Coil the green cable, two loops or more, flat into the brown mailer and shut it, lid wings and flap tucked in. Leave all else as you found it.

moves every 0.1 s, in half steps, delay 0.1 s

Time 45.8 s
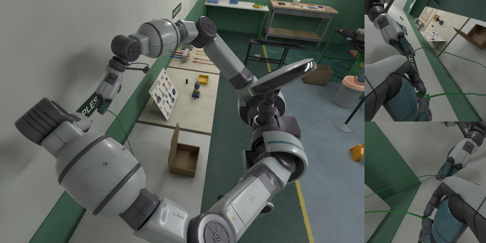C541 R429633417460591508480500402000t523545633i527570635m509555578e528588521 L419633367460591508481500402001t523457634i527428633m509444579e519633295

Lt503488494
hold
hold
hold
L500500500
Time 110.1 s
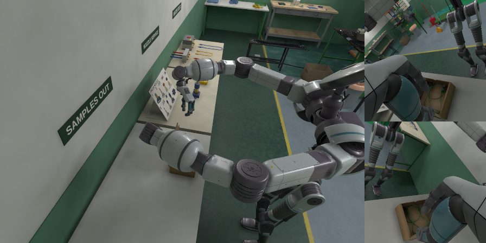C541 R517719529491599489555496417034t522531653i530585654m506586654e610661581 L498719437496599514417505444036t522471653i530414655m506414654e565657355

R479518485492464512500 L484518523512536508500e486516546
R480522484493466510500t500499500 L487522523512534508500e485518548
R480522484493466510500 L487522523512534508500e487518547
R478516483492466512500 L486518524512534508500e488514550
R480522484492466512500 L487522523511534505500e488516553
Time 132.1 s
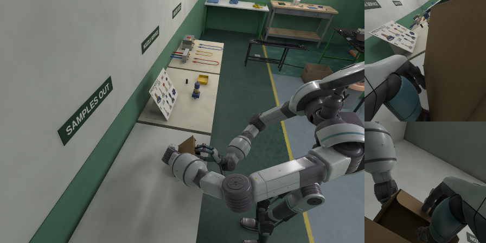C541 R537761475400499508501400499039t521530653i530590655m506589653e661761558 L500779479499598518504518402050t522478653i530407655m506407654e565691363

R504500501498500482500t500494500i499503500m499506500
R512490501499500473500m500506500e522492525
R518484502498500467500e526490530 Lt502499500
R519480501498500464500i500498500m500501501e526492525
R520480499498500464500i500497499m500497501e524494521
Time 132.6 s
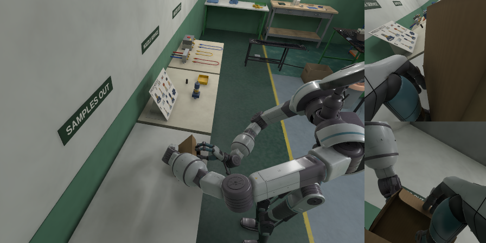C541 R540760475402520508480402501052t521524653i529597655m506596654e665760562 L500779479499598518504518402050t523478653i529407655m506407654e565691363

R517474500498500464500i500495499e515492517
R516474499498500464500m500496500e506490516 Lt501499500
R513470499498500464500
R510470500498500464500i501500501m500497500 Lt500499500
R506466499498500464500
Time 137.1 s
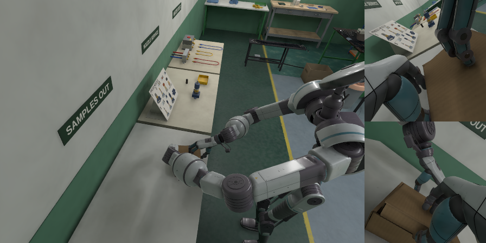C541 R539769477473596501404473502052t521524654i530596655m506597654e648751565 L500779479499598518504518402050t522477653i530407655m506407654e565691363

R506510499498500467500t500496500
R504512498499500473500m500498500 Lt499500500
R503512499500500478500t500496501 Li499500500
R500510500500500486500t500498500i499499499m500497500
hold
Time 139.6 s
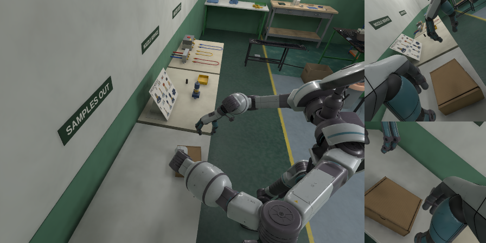C541 R552737501500600500400500502056t521520653i530596655m506596654e644732581 L512737435498598518504518402050t521477653i530407655m506407654e584666321

R505482518 L507480476499500497500
hold
hold
R497500501
hold
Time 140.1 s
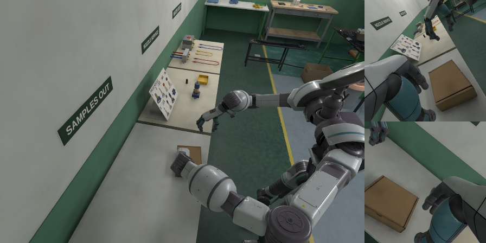C541 R553735504500600500400500503056t521520653i530596655m506596654e645730584 L514735430499598518504518402050t521477653i530407655m506407654e588664316

hold
hold
L501502498
hold
hold
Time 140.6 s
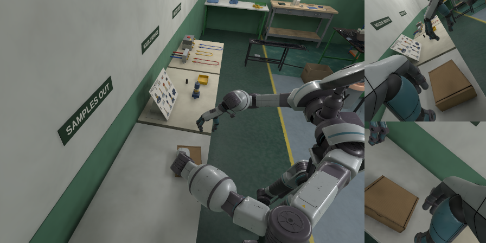C541 R553734504500600500400500503056t521520653i530596655m506596654e645730584 L514735430499598517504517402050t521477653i530407655m506407654e588664316

hold
hold
hold
hold
hold
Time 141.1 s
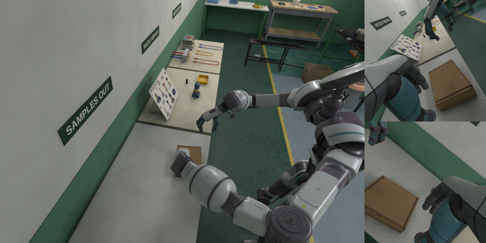C541 R553734504500600500400500503056t521520653i530596655m506596654e645730584 L514734430499598517504517402050t521477653i530407655m506407654e588664316

hold
hold
hold
hold
hold
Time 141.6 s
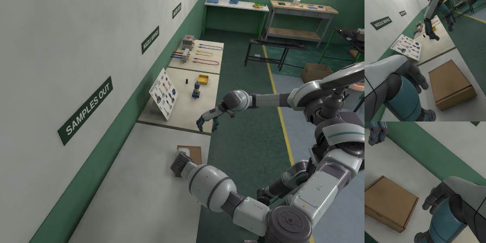C541 R553734504500600500400500503056t521520653i530596655m506596654e645730584 L514735430499598517504517402050t521477653i530407655m506407654e588664316

done
